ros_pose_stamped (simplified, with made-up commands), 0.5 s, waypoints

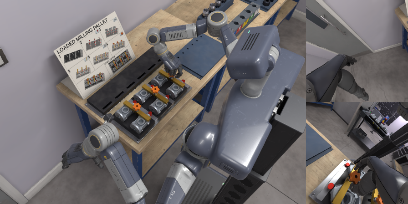R 443 -241 107, 0 0 -100, -100 -6 0, 43, tips 15 18 124, 23 75 125, 6 76 125, -10 40 66, -21 40 59. L 403 438 272, -13 7 -99, -93 -35 10, 96, tips 15 12 123, 21 -106 124, 4 -106 125, -13 -107 122, -28 -104 102. Base. Camera -4 662 1215, 31 -50 -81, -83 -56 3
right_pose: {position: {x: 0.4427, y: -0.2412, z: 0.1074}, orientation: {x: 0.728, y: -0.686, z: 0.001, w: 0.001}}
right_gripper: {position: 0.0426}
right_thumb: {thumb_x: 0.0152, thumb_y: 0.0180, thumb_z: 0.1243}
right_index: {index_x: 0.0234, index_y: 0.0754, index_z: 0.1252}
right_middle: {middle_x: 0.0065, middle_y: 0.0759, middle_z: 0.1252}
right_ring: {ring_x: -0.0098, ring_y: 0.0399, ring_z: 0.0659}
right_little: {little_x: -0.0209, little_y: 0.0395, little_z: 0.0590}
left_pose: {position: {x: 0.4027, y: 0.4384, z: 0.2717}, orientation: {x: 0.817, y: -0.571, z: -0.074, w: 0.011}}
left_gripper: {position: 0.0960}
left_thumb: {thumb_x: 0.0151, thumb_y: 0.0120, thumb_z: 0.1231}
left_index: {index_x: 0.0211, index_y: -0.1057, index_z: 0.1242}
left_middle: {middle_x: 0.0040, middle_y: -0.1062, middle_z: 0.1253}
left_ring: {ring_x: -0.0125, ring_y: -0.1069, ring_z: 0.1215}
left_little: {little_x: -0.0281, little_y: -0.1044, little_z: 0.1022}
base: {forward: 0.0000, left: 0.0000, turn_left: 0.000}

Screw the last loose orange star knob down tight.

right_pose: {position: {x: 0.4432, y: -0.2406, z: 0.1068}, orientation: {x: 0.727, y: -0.686, z: 0.001, w: 0.001}}
right_gripper: {position: 0.0338}
right_thumb: {thumb_x: 0.0152, thumb_y: 0.0230, thumb_z: 0.1243}
right_index: {index_x: 0.0234, index_y: 0.0714, index_z: 0.1252}
right_middle: {middle_x: 0.0065, middle_y: 0.0708, middle_z: 0.1252}
right_ring: {ring_x: -0.0098, ring_y: 0.0399, ring_z: 0.0658}
right_little: {little_x: -0.0207, little_y: 0.0396, little_z: 0.0591}
left_pose: {position: {x: 0.4029, y: 0.4389, z: 0.2713}, orientation: {x: 0.817, y: -0.571, z: -0.075, w: 0.011}}
base: {forward: 0.0001, left: 0.0001, turn_left: 0.000}
